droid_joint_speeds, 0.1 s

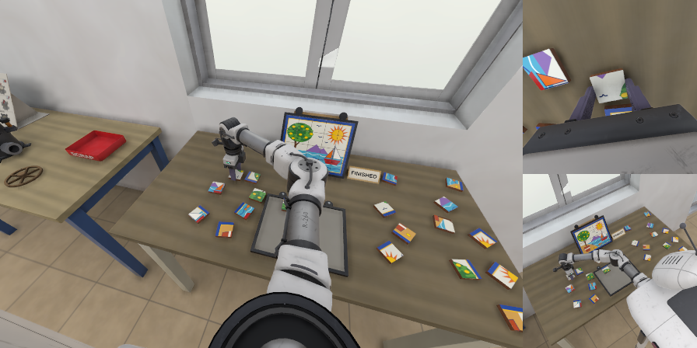R joints 6 84 -92 64 -95 85 -32, 817 287 19, 0 0 -100, 100 0 0, 54. Torso joints 640. Base. Camera 248 21 633, 68 18 -71, 26 -97 0

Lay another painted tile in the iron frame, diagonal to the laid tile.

[0.15, 0.13, 0.05, 0.25, 0.05, 0.09, -0.09, 0.59, 0.000, 0.000, 0.000, 0.00]
